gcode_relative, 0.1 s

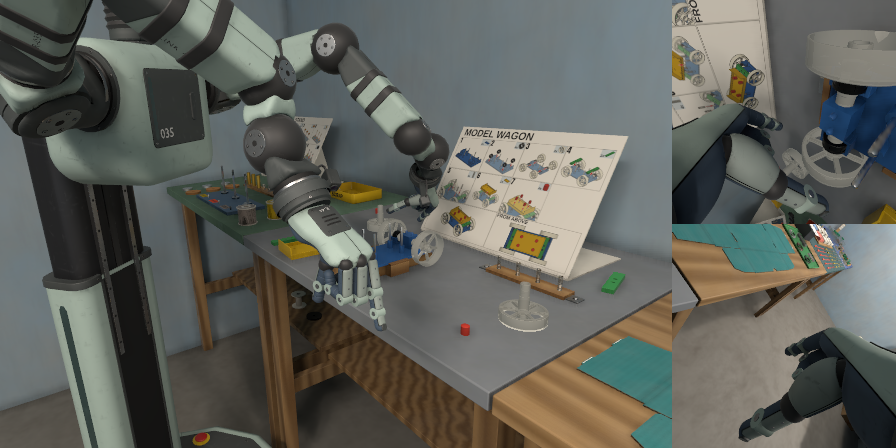R 505 -251 142, 0 0 -100, 88 -48 0, 60, tips 12 -11 103, 13 86 105, 6 37 62, -9 34 55. L 479 313 94, -71 26 -65, -59 -72 37, 60, tips 13 10 103, 13 -88 104, 5 -37 58, -8 -35 51. Base. Camera 638 -686 374, -30 91 -28, 95 30 -4

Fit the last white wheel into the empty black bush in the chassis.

T2 G91 G1 X6.8 Y-3.0 Z3.2 A-1.1 B-3.5 C1.1 S59.8
T2 M100 (middle) 0.0 0.7 1.7
T2 M100 (ring) 0.0 0.5 1.1
